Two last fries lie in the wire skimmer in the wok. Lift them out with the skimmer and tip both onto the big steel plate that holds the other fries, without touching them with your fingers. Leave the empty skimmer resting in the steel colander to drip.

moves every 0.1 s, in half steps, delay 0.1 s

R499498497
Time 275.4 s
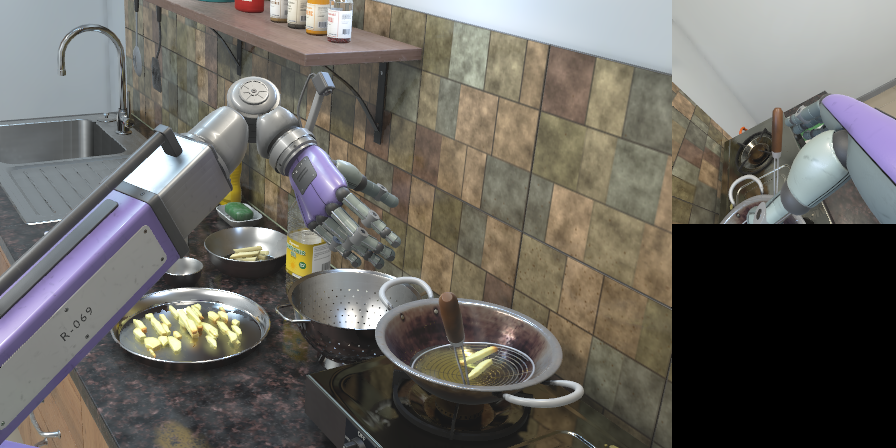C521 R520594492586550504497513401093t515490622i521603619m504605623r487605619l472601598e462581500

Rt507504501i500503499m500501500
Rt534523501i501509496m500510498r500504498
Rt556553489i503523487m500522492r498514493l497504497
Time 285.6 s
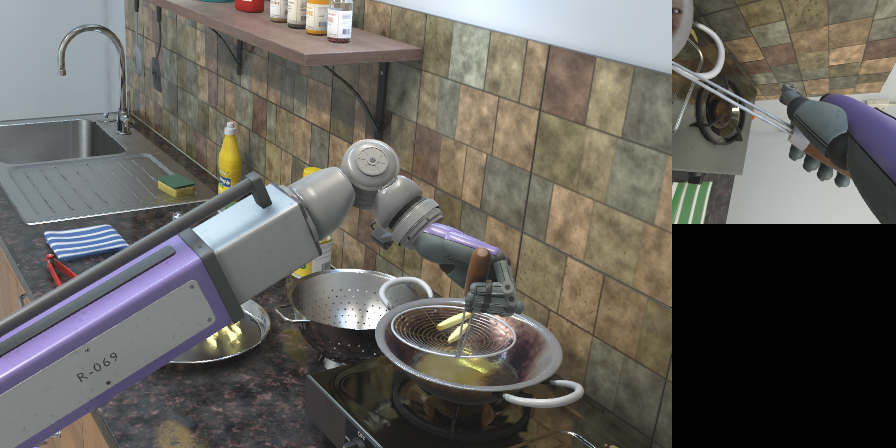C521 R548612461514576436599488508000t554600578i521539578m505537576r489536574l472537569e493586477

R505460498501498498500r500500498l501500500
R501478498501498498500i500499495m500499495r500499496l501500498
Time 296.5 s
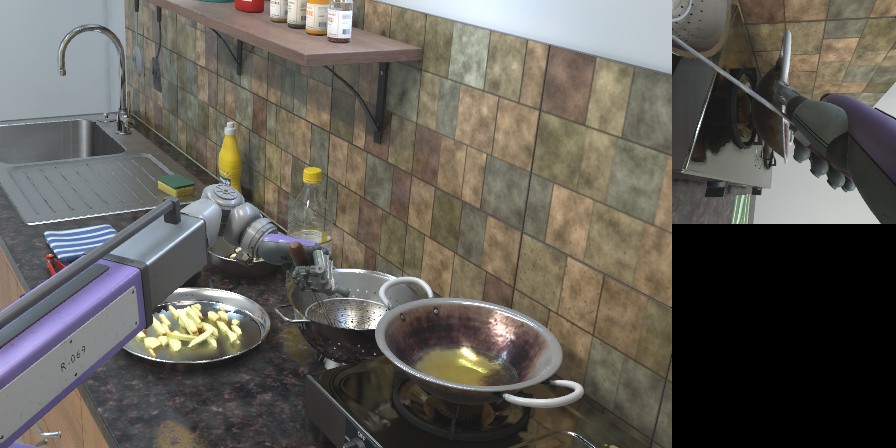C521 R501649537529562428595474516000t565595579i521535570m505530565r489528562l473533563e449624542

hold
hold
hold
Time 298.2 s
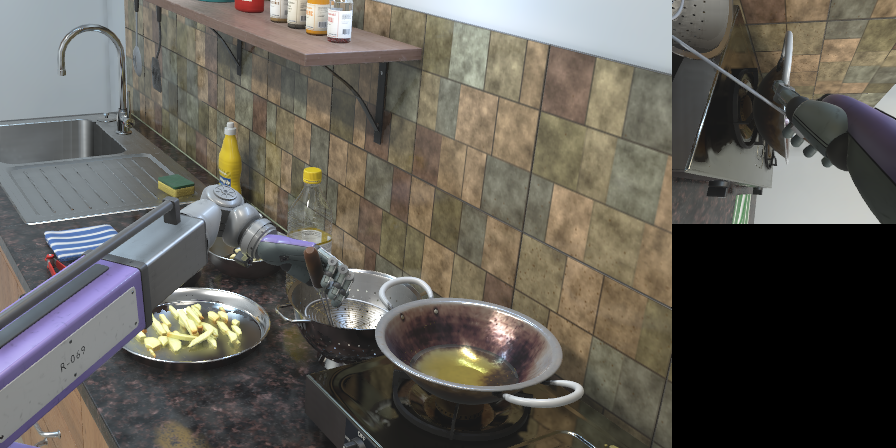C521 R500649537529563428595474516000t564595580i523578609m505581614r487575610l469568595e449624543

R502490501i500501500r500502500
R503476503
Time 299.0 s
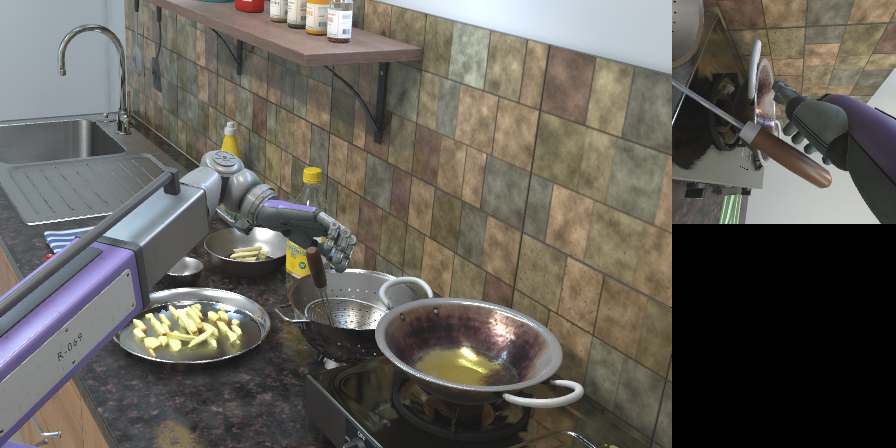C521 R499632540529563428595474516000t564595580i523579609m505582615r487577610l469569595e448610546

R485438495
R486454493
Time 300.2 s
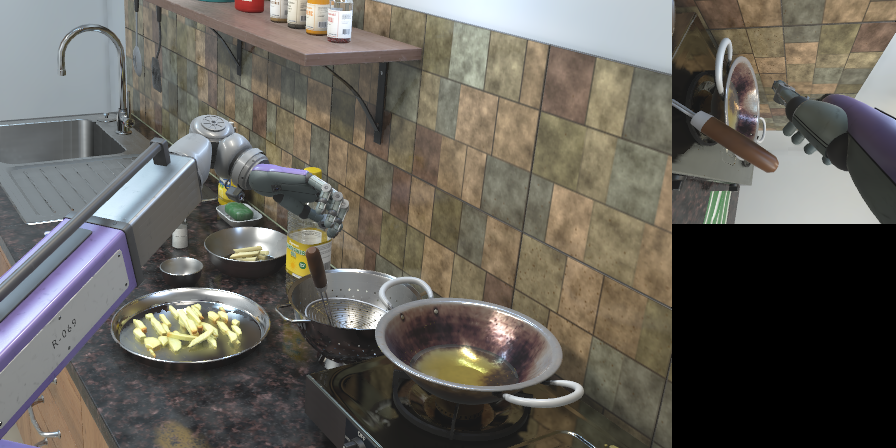C521 R496622539529562428595474516000t564595580i523579609m505582615r487577610l469569595e446601545

hold
hold
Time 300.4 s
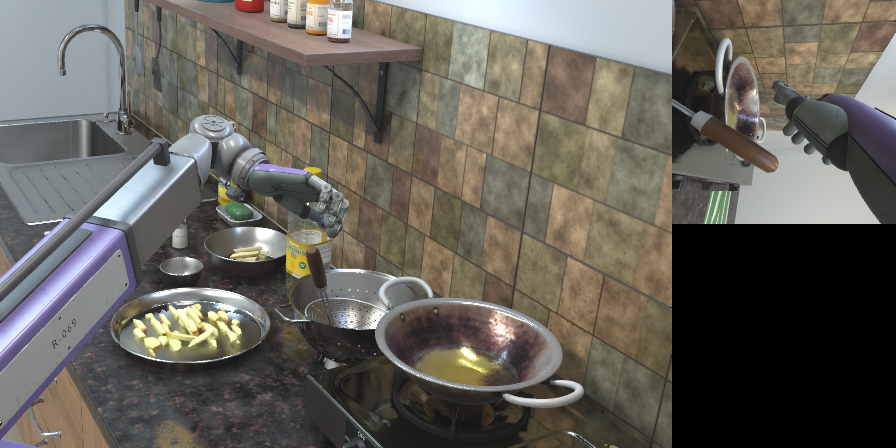C521 R496622539529562428595474516000t564595580i523579609m505582615r487577610l469569595e446601545

done
